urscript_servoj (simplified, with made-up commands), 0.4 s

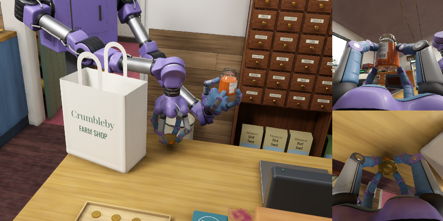R joints 64 -15 31 33 -117 -144, 766 -61 46, 0 1 -100, -96 -29 0, 53, tips 0 -36 178, 37 0 178, 1 37 178, -36 0 178. L joints 36 3 31 -40 95 127, 786 241 188, 55 -21 81, -78 -47 40, 71, tips 0 44 179, 45 0 178, 0 -47 178, -43 0 178. Camera 1597 -889 732, -65 62 -44, 68 73 4
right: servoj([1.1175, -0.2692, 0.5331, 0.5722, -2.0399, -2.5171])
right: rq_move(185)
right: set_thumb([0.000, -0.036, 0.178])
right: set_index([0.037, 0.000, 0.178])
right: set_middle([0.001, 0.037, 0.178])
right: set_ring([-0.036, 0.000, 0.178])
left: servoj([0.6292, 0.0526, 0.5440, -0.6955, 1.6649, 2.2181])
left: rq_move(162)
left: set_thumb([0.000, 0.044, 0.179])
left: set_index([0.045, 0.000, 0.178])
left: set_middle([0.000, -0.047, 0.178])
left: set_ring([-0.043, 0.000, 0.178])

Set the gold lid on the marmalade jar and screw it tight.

right: servoj([1.1623, -0.2774, 0.6843, 0.7993, -2.3688, -2.5344])
right: rq_move(204)
right: set_thumb([0.000, -0.007, 0.163])
right: set_index([-0.005, 0.000, 0.153])
right: set_middle([-0.001, -0.005, 0.153])
right: set_ring([0.004, 0.000, 0.153])
left: servoj([0.6267, -0.0090, 0.5542, -0.7591, 1.6662, 2.2362])
left: rq_move(181)
left: set_thumb([0.002, 0.012, 0.164])
left: set_index([-0.002, 0.008, 0.149])
left: set_middle([0.001, -0.007, 0.160])
left: set_ring([-0.011, -0.002, 0.164])
